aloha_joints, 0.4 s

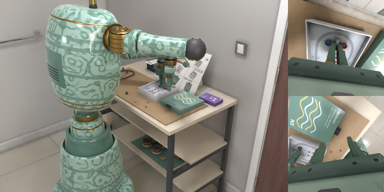R joints 99 60 -109 131 103 -90 -31, 374 -241 150, 0 -1 -100, -75 -66 0, 60. L joints 55 -8 -57 66 74 -121 -80, 492 -50 52, 1 0 -100, 6 -100 0, 6. Torso joints 274. Base. Camera -641 -1323 844, 55 70 -45, 79 -62 -1
[0.962, -0.132, -0.991, 1.153, 1.290, -2.113, -1.398, 0.05, 1.732, 1.039, -1.902, 2.285, 1.792, -1.577, -0.545, 0.55, 0.274, 0.000, 0.000, 0.000]

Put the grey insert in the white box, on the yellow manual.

[0.957, -0.135, -1.001, 1.122, 1.260, -2.064, -1.434, 0.05, 1.732, 1.040, -1.902, 2.285, 1.792, -1.577, -0.545, 0.55, 0.274, 0.000, 0.000, 0.000]
